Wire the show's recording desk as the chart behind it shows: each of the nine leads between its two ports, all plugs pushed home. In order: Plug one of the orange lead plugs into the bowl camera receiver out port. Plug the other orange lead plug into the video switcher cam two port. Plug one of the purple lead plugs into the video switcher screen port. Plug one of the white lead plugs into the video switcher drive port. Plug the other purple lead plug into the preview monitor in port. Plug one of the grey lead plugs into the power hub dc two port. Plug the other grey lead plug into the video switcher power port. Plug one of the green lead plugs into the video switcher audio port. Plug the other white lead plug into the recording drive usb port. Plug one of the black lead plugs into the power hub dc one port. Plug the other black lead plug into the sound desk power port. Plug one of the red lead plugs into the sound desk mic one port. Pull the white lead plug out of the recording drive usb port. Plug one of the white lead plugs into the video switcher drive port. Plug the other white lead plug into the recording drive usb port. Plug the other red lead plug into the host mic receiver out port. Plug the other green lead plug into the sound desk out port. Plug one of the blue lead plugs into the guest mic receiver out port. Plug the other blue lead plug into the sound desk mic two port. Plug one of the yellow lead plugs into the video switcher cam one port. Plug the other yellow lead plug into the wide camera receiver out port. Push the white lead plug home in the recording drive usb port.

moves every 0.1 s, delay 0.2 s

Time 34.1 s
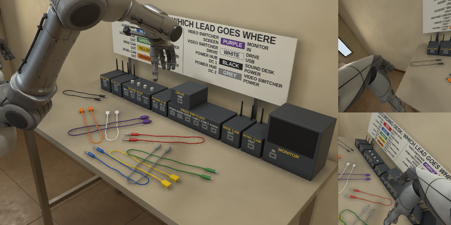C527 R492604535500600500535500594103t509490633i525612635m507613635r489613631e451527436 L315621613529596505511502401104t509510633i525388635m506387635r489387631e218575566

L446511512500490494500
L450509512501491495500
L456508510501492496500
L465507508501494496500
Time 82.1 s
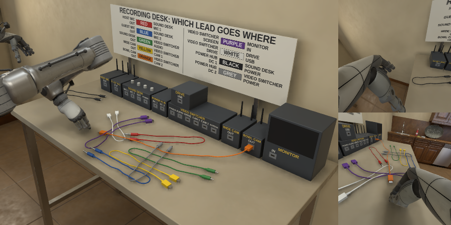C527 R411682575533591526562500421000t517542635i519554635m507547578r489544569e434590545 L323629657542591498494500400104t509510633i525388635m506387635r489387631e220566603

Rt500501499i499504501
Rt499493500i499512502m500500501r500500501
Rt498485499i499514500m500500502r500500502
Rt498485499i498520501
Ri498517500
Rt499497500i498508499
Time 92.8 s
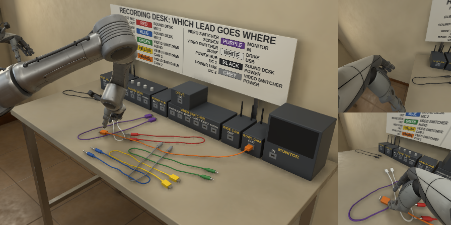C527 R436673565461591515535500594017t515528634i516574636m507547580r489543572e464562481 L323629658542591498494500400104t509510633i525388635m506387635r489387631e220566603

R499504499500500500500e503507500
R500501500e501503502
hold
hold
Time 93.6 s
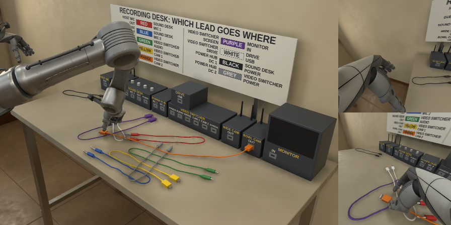C527 R435676566461591516537500593017t515528634i516574636m507547580r489543572e465566481 L323629657542591498494500400104t509510633i525388635m506387635r489387631e220566603

R493512502501505500500
R494512501
R495510501
R496507500
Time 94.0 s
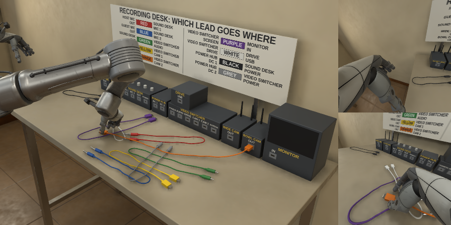C527 R432681567462591518543500590017t515528634i516574636m507547580r489543572e469577478 L323629657542591498494500400104t509510633i525388635m506387635r489387631e220566603

R497504500
R499502499
Rt500499500
hold
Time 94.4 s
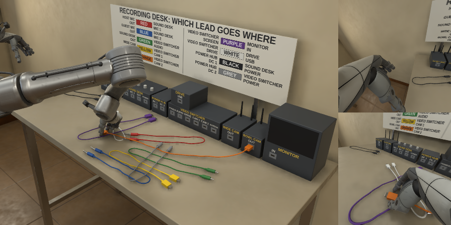C527 R431683567462591519543500590016t515529634i516574636m507547580r489543572e470580478 L323629657542591498494500400104t509510633i525388635m506387635r489387631e220566603

R500502499
R500502499500500499500t500501500i500497500
Rt500504501i500494500
Ri500494500
Rt501504500i501494500
Rt501507500i501494500
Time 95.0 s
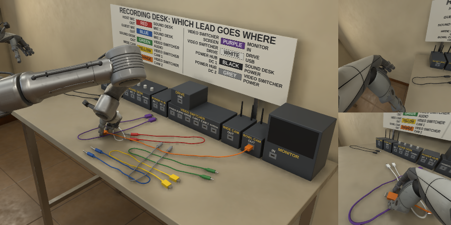C527 R431683567462591518543500590013t515529635i516570636m507547580r489543572e469579479 L323629657542591498494500400104t509510633i525388635m506387635r489387631e220566603

Ri500494500
Rt501507500i500496500
Rt502513496i502488496m500500499r500500499
Rt503525491i504478491m500500496r500500497
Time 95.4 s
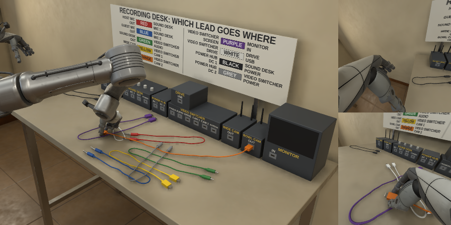C527 R431683567462591518543500590009t515531636i517565636m507547580r489543572e469579479 L323629657542591498494500400104t509510633i525388635m506387635r489387631e220566603

Rt504534486i506470485
Rt504534486m500500497r500500497
Rt504534487i506470486m500500497r500500497
Rt504534487m500500497r500500497
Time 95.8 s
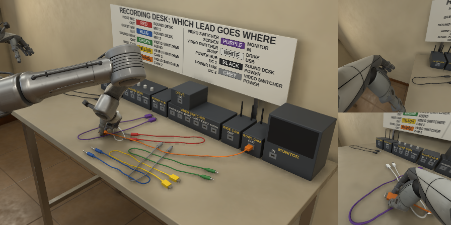C527 R431683567462591518543500590006t515532635i517563635m507547577r489543569e469579479 L323629657542591498494500400104t509510633i525388635m506387635r489387631e220566603

Rt504534487m500500497r500500497
Rt504534486m500500497r500501497
R500501499t504534486m500500497r500501497
R500495499t504534486m500500497r500501497
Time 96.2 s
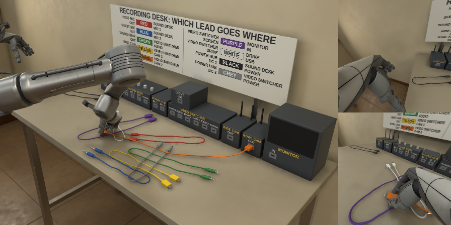C527 R431683567462591518543500590006t516532635i517563636m507548573r489543565e469579479 L323629657542591498494500400104t509510633i525388635m506387635r489387631e220566603

R501486499t504533486i506470485m500500497
R502473498501502500500t503530488i505472487m500500497r500501498
R505465495500504500500t502522493i504480492m500501497
R518467489500512500500t501516496i502485495r500501499
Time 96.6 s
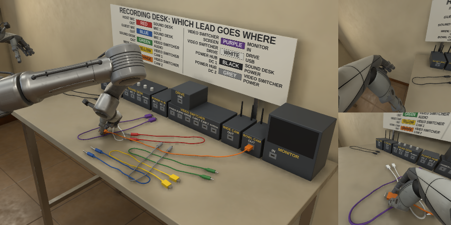C527 R432679567462591518543500590006t516533634i517564636m507548569r489545562e468575477 L323629658542591498494500400104t509510633i525388635m506387635r489387631e220566603

R533474482500521501500t501519494i501481493r500502499e497487466
R543479478501527501500t502523492i502478491r500501499e498495460
R546480477501529500500t503526491i505476490e497497462
R546481477500530500500t503529490i505473488e496498467
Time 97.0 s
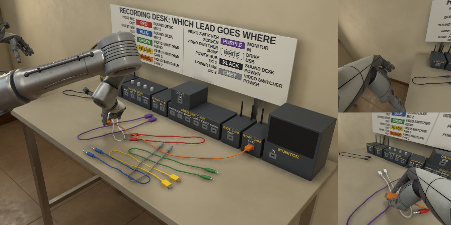C527 R441667563467590527562500579007t516533635i517564636m507549567r489547560e467568464 L323629657542591498494500400104t509510633i525388635m506387635r489387631e220566603

R545481477500530500500t503532488i506470486m500500501e495497474
R545484479500531500500t503533487i506469485e496497482
R546487482500531500500t503533487e498498490
R547491485500530500500t503532487e500500499
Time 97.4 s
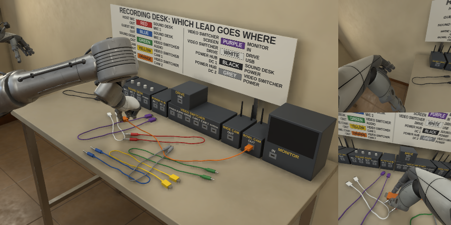C527 R461659554480590539589500546007t516533635i517564636m507549567r489547560e465567451 L323628657542591498494500400104t509510633i525388635m506387635r489387631e220566603

R548494487500530499500t503533487e502501507
R549499490500530499500t503533487e504503514
R549502493500531499500t503533487e505503524
R550506497500531499500t503533487
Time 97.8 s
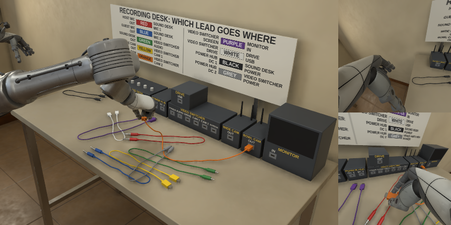C527 R481656548498590544600500504007t516533635i517564636m507549568r489547560e465567451 L323628657542591498494500400104t509510633i525388635m506387635r489387631e220566603

R550509499500531499500t503533487
R551512501500530499500t503533487
R551513502500530499500t503533487
R548515505500527499500t503533487
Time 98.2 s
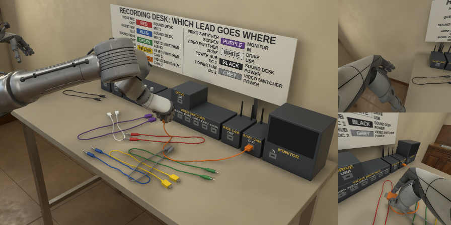C527 R503659547517590541592500462007t516533635i517564636m507549568r489547560e468571464 L323629657542591498494500400104t509510633i525388635m506387635r489387631e220566603

R544518509501523499500t503533487
R536521514501515499500t503532487
R526523517t503532487
R517519516500502499500t503533487
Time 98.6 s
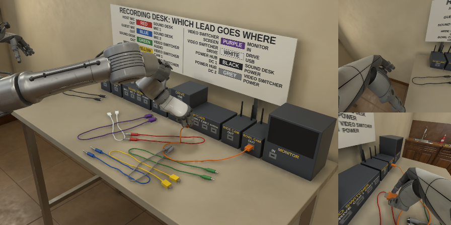C527 R523666550530589533573501432007t516533635i517564636m507549568r489547560e469580480 L323629657542591498494500400104t509510633i525388635m506387635r489387631e220566603

R512513512t503532487
R509508509t503532487
R506505507t503532487
R504502505t503529489i505471487
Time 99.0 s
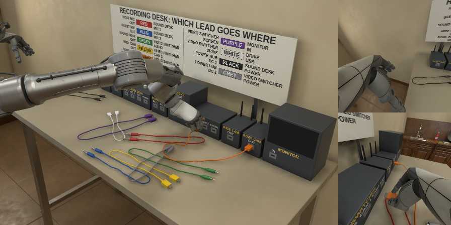C527 R530673556531590532571500429006t516533635i517564636m507549568r489547560e469587488 L323629657542591498494500400104t509510633i525388635m506387635r489387631e220566602

R503501503t501521493i503479491m500500499
Rt500516495i502484494
Rt501516495
Rt501516495
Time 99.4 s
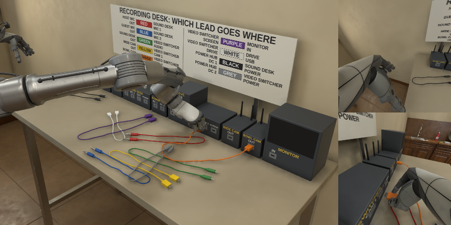C527 R532674558532589532571500429007t516533635i517564636m507549567r489547560e469588490 L323629657542591498494500400104t509510633i525388635m506387635r489387631e220566602

Rt501516495
Rt501516495m500500501
Rt501517495
Rt501517495
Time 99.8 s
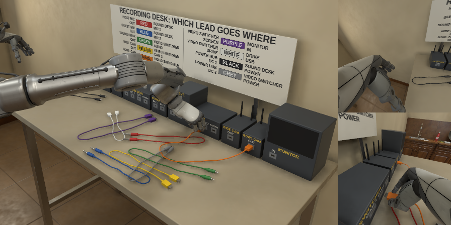C527 R532674558532589532571500429007t516532634i517564636m507549567r489547560e469588490 L323629657542591498494500400104t509510633i525388635m506387635r489387631e220566602

R502499502t501517495
R504499506500501500500t501517495
R505500507t500516495
R504500505t500516495
R503499502t500517495
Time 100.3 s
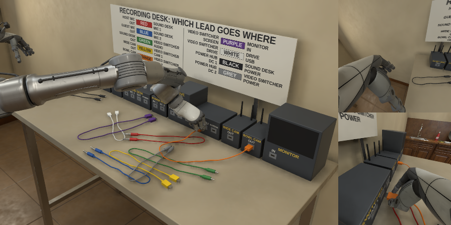C527 R533674560532589532570500429007t516533634i517564636m507549568r489547560e469589492 L323629657542591498494500400104t509510633i525388635m506387635r489387631e220566603

R502498501t500517495
R502499501t501520494i504481493
Rt501523493i504478491
Rt501526491i504475489
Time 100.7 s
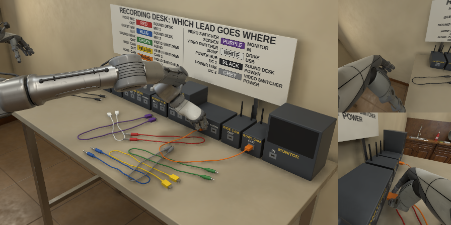C527 R534674561532589532570500429007t516532634i517564636m507549568r489547560e468590493 L323628657542591498494500400104t509510633i525388635m506387635r489387631e220566603

Rt502528490i504472488
Rt503533487i505468484
R500499502501500499500t502532487
R501500502502500498500t503533487
